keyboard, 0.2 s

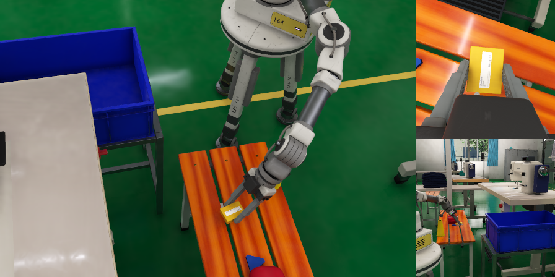R 163 1156 595, -48 84 -25, -47 0 88, 43. Camera 1667, 7 81 58, 100 -8 0

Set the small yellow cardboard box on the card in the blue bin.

> a2 r3 w2 x1
